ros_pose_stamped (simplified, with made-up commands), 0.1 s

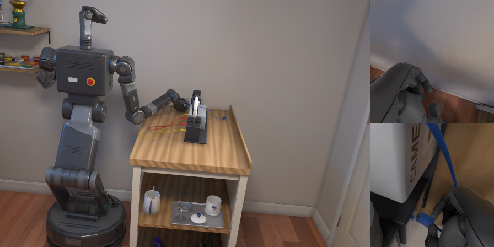R 444 -574 58, 92 -40 0, 1 0 -100, 1, tips 15 35 106, 18 57 109, 6 44 63, -10 42 57, -22 42 52. L 446 105 161, -1 -54 -84, -66 -63 41, 10, tips 17 -29 106, 17 -65 108, 6 -43 74, -10 -40 66, -22 -39 60. Base. Camera -1967 -689 812, 94 4 -35, 8 -99 9
right_pose: {position: {x: 0.4442, y: -0.5743, z: 0.0578}, orientation: {x: -0.385, y: 0.591, z: -0.591, w: 0.391}}
right_gripper: {position: 0.0009}
right_thumb: {thumb_x: 0.0147, thumb_y: 0.0349, thumb_z: 0.1059}
right_index: {index_x: 0.0182, index_y: 0.0571, index_z: 0.1091}
right_middle: {middle_x: 0.0065, middle_y: 0.0444, middle_z: 0.0631}
right_ring: {ring_x: -0.0102, ring_y: 0.0419, ring_z: 0.0566}
right_little: {little_x: -0.0217, little_y: 0.0418, little_z: 0.0515}
left_pose: {position: {x: 0.4457, y: 0.1048, z: 0.1613}, orientation: {x: 0.898, y: -0.339, z: 0.095, w: 0.264}}
left_gripper: {position: 0.0102}
left_thumb: {thumb_x: 0.0172, thumb_y: -0.0290, thumb_z: 0.1063}
left_index: {index_x: 0.0175, index_y: -0.0650, index_z: 0.1079}
left_middle: {middle_x: 0.0061, middle_y: -0.0433, middle_z: 0.0739}
left_ring: {ring_x: -0.0100, ring_y: -0.0401, ring_z: 0.0659}
left_little: {little_x: -0.0216, little_y: -0.0386, little_z: 0.0597}
base: {forward: 0.0000, left: 0.0000, turn_left: 0.000}

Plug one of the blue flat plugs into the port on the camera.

right_pose: {position: {x: 0.4438, y: -0.5824, z: 0.0581}, orientation: {x: -0.384, y: 0.590, z: -0.593, w: 0.391}}
right_gripper: {position: 0.0006}
right_thumb: {thumb_x: 0.0182, thumb_y: 0.0448, thumb_z: 0.1013}
right_index: {index_x: 0.0203, index_y: 0.0465, index_z: 0.1029}
right_middle: {middle_x: 0.0065, middle_y: 0.0445, middle_z: 0.0630}
right_ring: {ring_x: -0.0105, ring_y: 0.0423, ring_z: 0.0558}
right_little: {little_x: -0.0215, little_y: 0.0415, little_z: 0.0509}
left_pose: {position: {x: 0.4458, y: 0.1032, z: 0.1615}, orientation: {x: 0.898, y: -0.339, z: 0.095, w: 0.263}}
left_gripper: {position: 0.0104}
left_thumb: {thumb_x: 0.0169, thumb_y: -0.0290, thumb_z: 0.1057}
left_index: {index_x: 0.0174, index_y: -0.0647, index_z: 0.1078}
left_middle: {middle_x: 0.0057, middle_y: -0.0435, middle_z: 0.0737}
left_ring: {ring_x: -0.0101, ring_y: -0.0400, ring_z: 0.0654}
left_little: {little_x: -0.0214, little_y: -0.0386, little_z: 0.0597}
base: {forward: 0.0000, left: -0.0001, turn_left: 0.000}
